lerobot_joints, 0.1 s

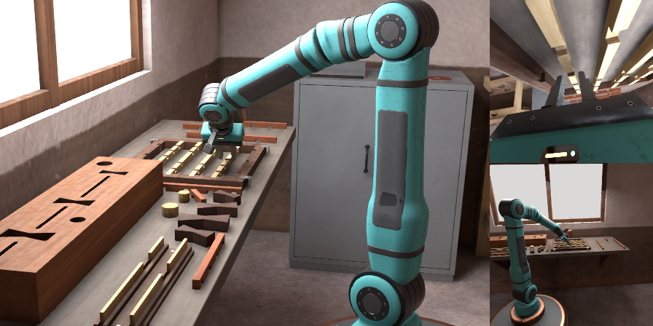R joints 37 -4 122 -45 52 88, 449 -444 39, -10 -61 -79, 99 -16 -1, 28. Camera 369 1407 546, 2 -96 -28, -100 -2 1
{"j1.pos": 36.8, "j2.pos": -3.7, "j3.pos": 121.9, "j4.pos": -44.6, "j5.pos": 51.6, "j6.pos": 88.0, "grip.pos": 25}

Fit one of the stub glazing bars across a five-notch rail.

{"j1.pos": 38.5, "j2.pos": -4.0, "j3.pos": 118.6, "j4.pos": -42.2, "j5.pos": 51.2, "j6.pos": 80.5, "grip.pos": 25}
